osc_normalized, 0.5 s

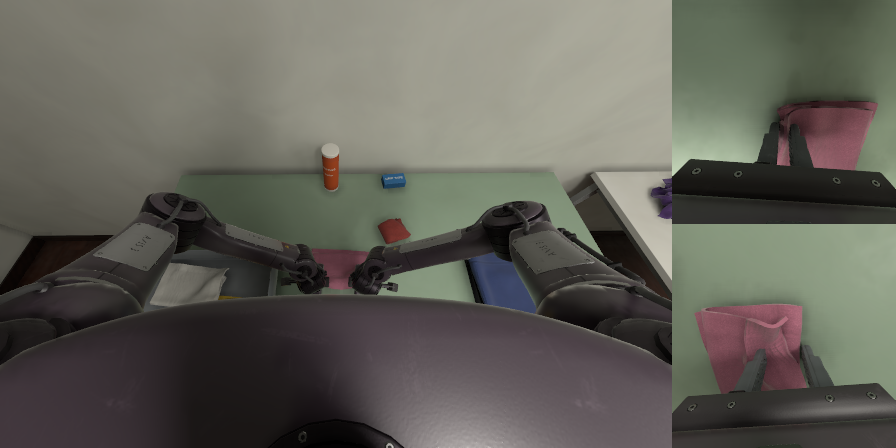R 309 -85 29, 22 -1 -97, -97 6 -22, 44. L 314 66 19, 21 -1 -98, 98 -6 21, 12. Base. Head 0 62. Camera 119 0 842, 47 0 -88, 0 -100 0

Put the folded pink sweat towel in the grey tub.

[0.003, 0.000, -0.041, -0.007, 0.000, 0.000, 0.21, 0.000, 0.000, 0.000, 0.000, 0.000, 0.000, 0.84, 0.000, 0.000, 0.000, 0.000, 0.000]
